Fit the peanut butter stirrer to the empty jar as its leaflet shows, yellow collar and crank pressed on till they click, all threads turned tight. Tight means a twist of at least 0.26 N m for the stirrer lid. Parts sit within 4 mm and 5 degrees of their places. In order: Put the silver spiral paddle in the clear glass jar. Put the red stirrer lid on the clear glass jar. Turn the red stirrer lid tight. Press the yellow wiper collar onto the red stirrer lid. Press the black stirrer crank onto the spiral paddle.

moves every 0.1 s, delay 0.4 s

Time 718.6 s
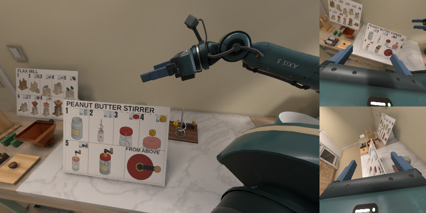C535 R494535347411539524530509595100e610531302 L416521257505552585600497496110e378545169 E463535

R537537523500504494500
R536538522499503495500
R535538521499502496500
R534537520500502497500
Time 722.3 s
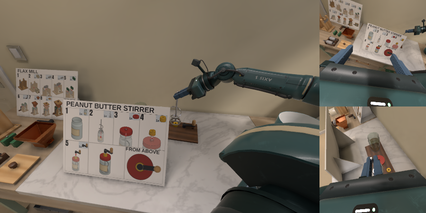C535 R512568379424560526533500595007e605538311 L416521257505552585600497496110e378545169 E463535

R453495501500485501500
R462498501500488500500
R473499500500492500500e475502515
R487499500e488498507
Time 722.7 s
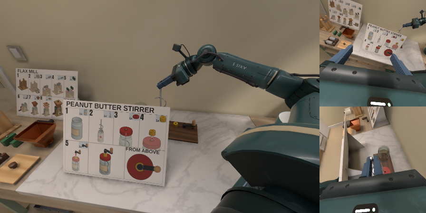C535 R491559379420559509511500599007e589544328 L416521257505552585600497496110e378545169 E463535

R497499500501499501500
hold
R500500500500500500500
hold
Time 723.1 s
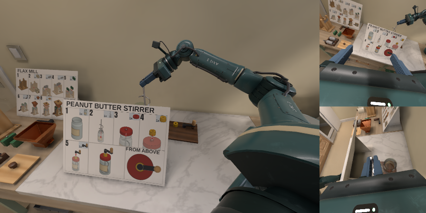C535 R477558379420559496495500600007e578545336 L416521257505552585600497496110e378545169 E463535

hold
hold
R496500511
R492501523
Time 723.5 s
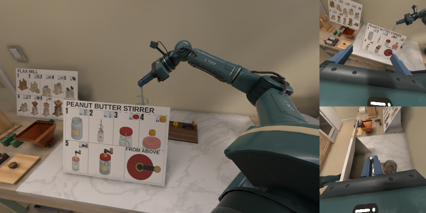C535 R476558379419559496495500600007e578545336 L416521257505552585600497496110e378545169 E463535

R487502532
R486502535
R489504529500500500500
R493507520
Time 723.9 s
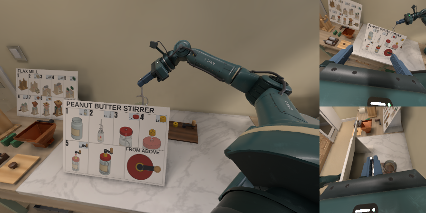C535 R475558383419559496494500600007e573546338 L416521257505552585600497496110e378545169 E463535

R496506510
R499502503
hold
hold
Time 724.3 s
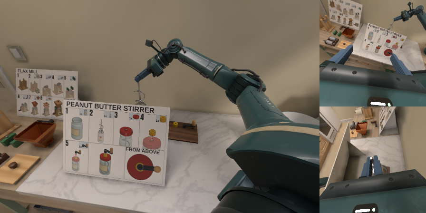C535 R470560395419559495494500600007e561546342 L416521257505552585600497496110e378545169 E463535

R500500500
R500502500
R500504500
R500505500
R500505500
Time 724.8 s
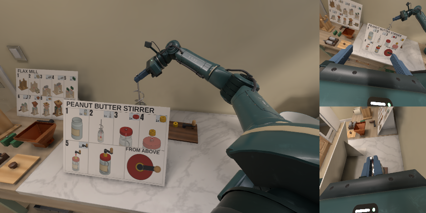C535 R470561397419559495494500600007e560547342 L416521257505552585600497496110e378545169 E463535

hold
hold
hold
R500512500
